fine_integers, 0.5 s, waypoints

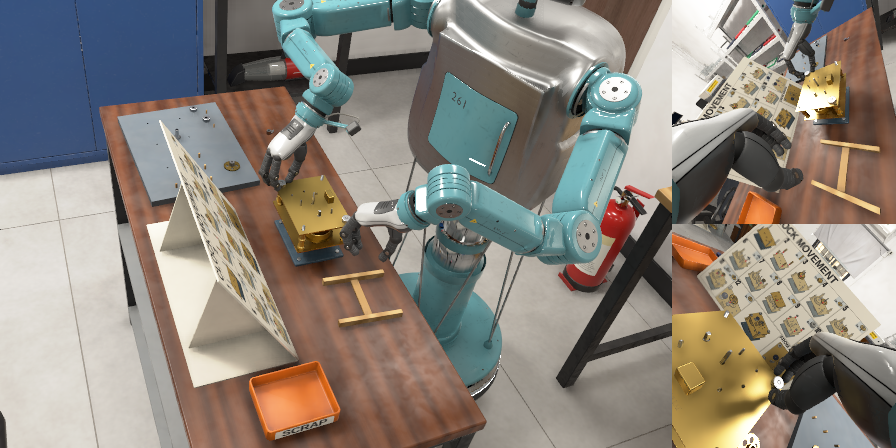R 518 -169 970, 5 -1 -100, 100 -7 5, 20, tips 14 29 123, 24 64 125, 6 63 125. L 559 123 1031, -1 0 -100, -42 91 0, 33, tips 16 -23 124, 21 -71 126, 4 -71 126. Base. Camera 1267 646 1892, -55 -48 -68, -73 67 12
51772,-16924,96994,22691,21102,491,1979,1413,2890,12342,2373,6398,12526,618,6340,12528,55862,12332,103078,6694,-30640,10,3334,1558,-2273,12444,2086,-7102,12568,422,-7111,12551,0,0,0

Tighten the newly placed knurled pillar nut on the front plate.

51755,-17076,96910,11720,28943,653,1869,1372,2955,12447,2375,6366,12531,615,6315,12524,55860,12321,103077,6696,-30641,0,3386,1540,-2186,12458,2094,-7111,12586,423,-7129,12557,-2,-1,0
